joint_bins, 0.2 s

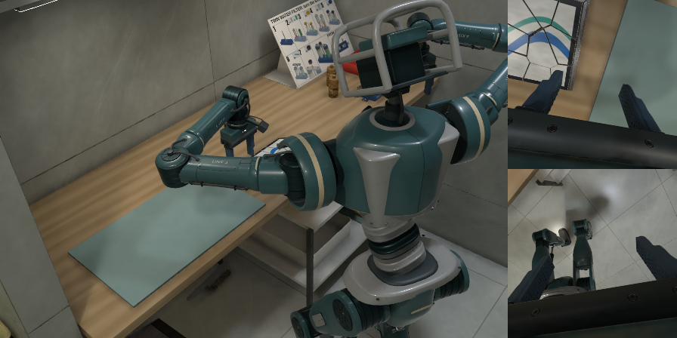R joints 147 65 -114 129 -55 99 -119, 293 -253 265, 0 0 -100, 0 -100 0, 110. L joints 81 56 -76 111 -92 98 -98, 428 241 109, 1 -1 -100, -45 89 -1, 76. Torso joints 362. Base. Camera -832 646 1033, 76 -27 -59, -37 -93 -6

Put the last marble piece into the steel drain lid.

128 128 128 128 128 128 128 255 131 152 135 136 137 134 113 175 128 128 128 128
